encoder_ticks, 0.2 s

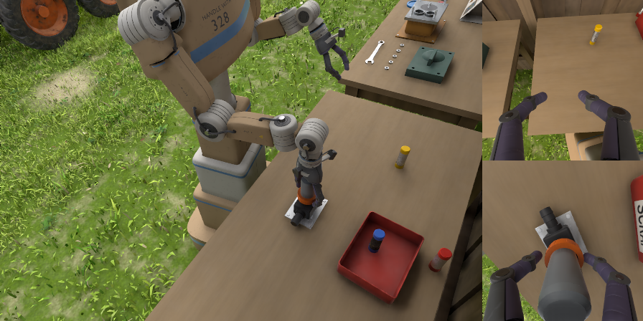R joints 23 1 -1 77 4 -101 36, 432 -288 930, 0 -1 -100, 78 -63 0, 65, tips 0 -41 146, 0 40 146. L joints -3 2 -15 125 7 -83 86, 417 194 1041, 61 -13 -78, -21 -98 0, 50, tips 0 33 146, 0 -33 146. Torso joints 688. Base. Camera 556 -841 1711, -35 58 -74, 91 40 -11
2312,2057,2039,2929,2093,902,2454,65,0,-41,146,0,40,146,2017,2066,1881,3467,2124,1106,3025,50,0,33,146,0,-33,146,688,0,0,2048

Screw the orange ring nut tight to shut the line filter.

2313,2047,2092,2930,1943,900,2211,65,0,-41,146,0,40,146,2017,2066,1881,3467,2124,1106,3025,50,0,34,146,0,-33,146,688,0,0,2048
